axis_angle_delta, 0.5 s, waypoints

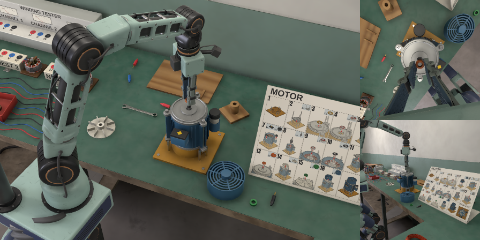R 443 -168 240, 0 0 -100, -60 -80 0, 22. Camera -557 -752 1358, 58 36 -73, 51 -86 -2

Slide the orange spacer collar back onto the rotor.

position: 0.0 0.0 -2.6; gripper: 1.2
